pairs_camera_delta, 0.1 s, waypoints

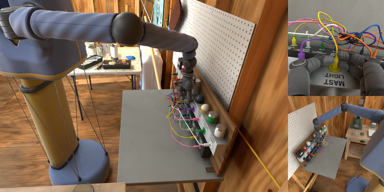R 260 32 1181, 3 83 55, -16 -54 83, 6, tips 0 -15 157, 15 12 160, -15 15 160. Base. Camera 837, 1 -84 -54

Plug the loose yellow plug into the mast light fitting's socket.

position x=+2 y=+0 z=+0 rotation rx=+0.2 ry=+0.1 rz=+0.2 grip=+16 thumb thumb_x=+0 thumb_y=-7 thumb_z=+2 index index_x=+0 index_y=+10 index_z=+0 middle middle_x=+0 middle_y=+6 middle_z=-1 | base forward=+0 left=+0 turn_left=+0.0
